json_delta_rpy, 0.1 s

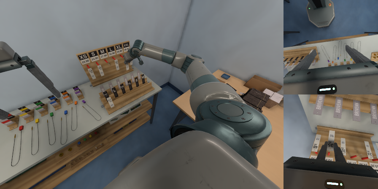R 808 -399 180, 70 0 -71, 1 100 0, 27. L 473 130 373, 0 0 -100, 0 100 0, 128. Base. Camera 119 -48 621, 53 -39 -75, -60 -80 0

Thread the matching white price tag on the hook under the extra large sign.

{"right": {"position": {"x": 4.2, "y": 0.4, "z": 0.1}, "grip": 0.19}}
